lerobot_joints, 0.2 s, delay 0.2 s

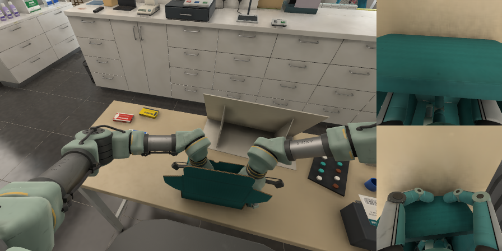R joints 87 21 -129 98 -106 57 89, 427 -105 9, -11 7 -99, -88 47 13, 27, tips 0 -20 131, 16 9 131, -23 13 131. L joints 58 23 -86 94 -141 90 79, 443 40 0, -4 -17 -98, 82 56 -13, 0, tips 0 8 128, 6 -5 129, -7 -4 130. Torso joints 482. Base. Camera 104 19 670, 68 16 -71, 23 -97 0
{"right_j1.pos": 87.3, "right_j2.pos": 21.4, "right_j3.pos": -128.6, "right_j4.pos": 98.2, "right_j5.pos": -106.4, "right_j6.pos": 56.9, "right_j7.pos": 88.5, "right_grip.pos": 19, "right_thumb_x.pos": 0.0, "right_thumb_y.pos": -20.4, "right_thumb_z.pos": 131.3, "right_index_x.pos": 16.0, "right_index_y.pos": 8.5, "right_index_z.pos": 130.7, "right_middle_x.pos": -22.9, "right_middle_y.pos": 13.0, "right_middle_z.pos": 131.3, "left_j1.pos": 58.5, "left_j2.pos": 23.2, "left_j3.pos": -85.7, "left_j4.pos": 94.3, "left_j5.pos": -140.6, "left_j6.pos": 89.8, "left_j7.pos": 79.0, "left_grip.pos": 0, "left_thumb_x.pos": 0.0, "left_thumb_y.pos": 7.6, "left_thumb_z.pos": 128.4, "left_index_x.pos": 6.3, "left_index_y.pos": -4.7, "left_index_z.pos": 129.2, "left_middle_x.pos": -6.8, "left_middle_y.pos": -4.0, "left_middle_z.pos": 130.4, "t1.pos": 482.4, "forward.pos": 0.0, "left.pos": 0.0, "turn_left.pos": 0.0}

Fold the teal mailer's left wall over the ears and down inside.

{"right_j1.pos": 87.3, "right_j2.pos": 21.8, "right_j3.pos": -128.7, "right_j4.pos": 98.1, "right_j5.pos": -106.2, "right_j6.pos": 56.9, "right_j7.pos": 87.9, "right_grip.pos": 2, "right_thumb_x.pos": 0.0, "right_thumb_y.pos": -10.8, "right_thumb_z.pos": 127.2, "right_index_x.pos": 4.3, "right_index_y.pos": 2.9, "right_index_z.pos": 125.2, "right_middle_x.pos": -6.9, "right_middle_y.pos": 3.5, "right_middle_z.pos": 124.1, "left_j1.pos": 57.7, "left_j2.pos": 23.0, "left_j3.pos": -85.7, "left_j4.pos": 93.4, "left_j5.pos": -140.3, "left_j6.pos": 89.2, "left_j7.pos": 78.7, "left_grip.pos": 0, "left_thumb_x.pos": 0.0, "left_thumb_y.pos": 7.9, "left_thumb_z.pos": 130.2, "left_index_x.pos": 4.4, "left_index_y.pos": -2.6, "left_index_z.pos": 129.0, "left_middle_x.pos": -4.6, "left_middle_y.pos": -2.7, "left_middle_z.pos": 129.4, "t1.pos": 482.1, "forward.pos": 0.0, "left.pos": 0.1, "turn_left.pos": 0.0}
